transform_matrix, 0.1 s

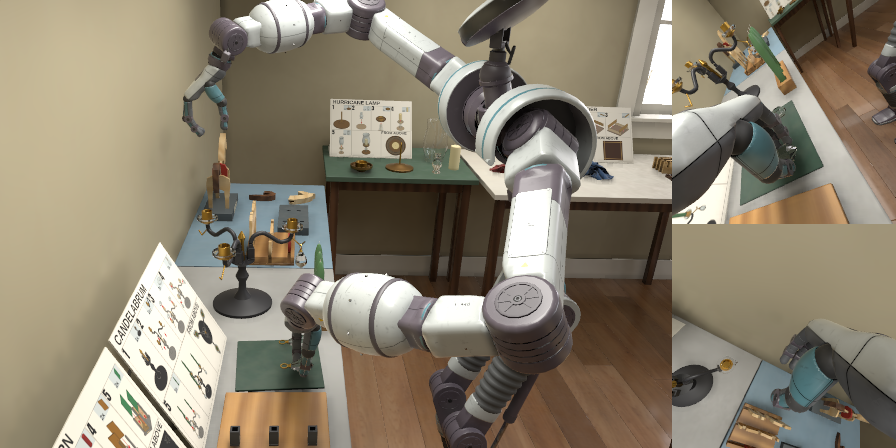R 772 -322 1231, -27 -1 -96, 96 -9 -27, 50, tips 21 23 153, 30 93 154, 6 93 155. L 517 239 829, 5 0 -100, -9 100 0, 25, tips 21 -33 153, 34 -78 155, 9 -77 155. Base. Camera 564 1438 1653, -8 -92 -37, -100 7 4
right matrix: 0.083 0.958 -0.273 0.772 0.996 -0.089 -0.009 -0.322 -0.033 -0.271 -0.962 1.231; gripper: 0.050; thumb: 0.021 0.023 0.153; index: 0.030 0.093 0.154; middle: 0.006 0.093 0.155
left matrix: -0.995 -0.087 0.051 0.517 -0.087 0.996 0.002 0.239 -0.051 -0.003 -0.999 0.829; gripper: 0.025; thumb: 0.021 -0.033 0.153; index: 0.034 -0.078 0.155; middle: 0.009 -0.077 0.155
base: 0.000 0.000 0.000

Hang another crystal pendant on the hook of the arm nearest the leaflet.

right matrix: 0.083 0.959 -0.273 0.772 0.996 -0.089 -0.009 -0.322 -0.033 -0.271 -0.962 1.231; thumb: 0.022 0.023 0.153
left matrix: -0.988 0.078 0.136 0.541 0.078 0.997 -0.010 0.225 -0.136 0.000 -0.991 0.857; gripper: 0.010; thumb: 0.022 -0.043 0.151; index: 0.033 -0.073 0.154; middle: 0.009 -0.073 0.153
